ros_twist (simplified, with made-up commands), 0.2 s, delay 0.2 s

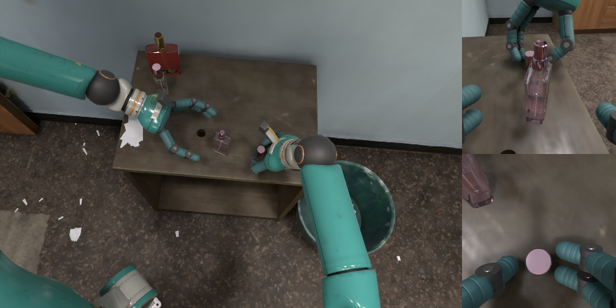R 571 135 20, 2 46 -89, 99 10 8, 31, tips 0 -27 144, 12 22 146, -12 21 146. L 477 250 66, 50 -75 -42, -83 -55 0, 99, tips 0 59 146, 12 -57 147, -12 -57 147. Camera 296 -32 789, 26 26 -93, 76 -65 3

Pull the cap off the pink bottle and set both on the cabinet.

right_twist: {linear: {x: 0.004, y: -0.027, z: 0.054}, angular: {x: 0.00, y: 0.00, z: 0.00}}
right_gripper: {position: 0.081}
right_thumb: {thumb_x: 0.000, thumb_y: 0.012, thumb_z: -0.002}
right_index: {index_x: 0.000, index_y: 0.000, index_z: 0.000}
right_middle: {middle_x: 0.000, middle_y: -0.009, middle_z: 0.001}
left_twist: {linear: {x: -0.032, y: 0.049, z: 0.099}, angular: {x: 0.27, y: 0.16, z: 0.01}}
left_gripper: {position: 0.099}
left_thumb: {thumb_x: 0.000, thumb_y: 0.000, thumb_z: 0.000}
left_index: {index_x: 0.000, index_y: 0.000, index_z: 0.000}
left_middle: {middle_x: 0.000, middle_y: 0.000, middle_z: 0.000}
